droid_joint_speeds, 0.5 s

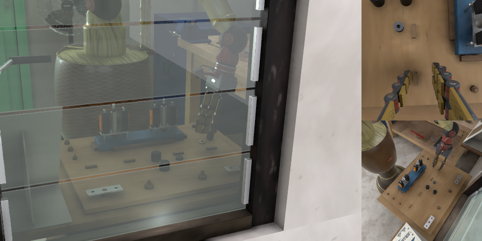R joints -19 27 37 78 -19 45 -54, 603 129 76, -3 -25 -97, -100 6 1, 39. Torso joints 257. Base. Camera 1772 -566 596, -83 43 -34, 45 89 2

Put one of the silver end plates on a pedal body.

[0.21, 0.48, -0.29, -0.54, 0.42, 0.16, -0.54, 0.70, 0.000, 0.000, 0.000, 0.000]
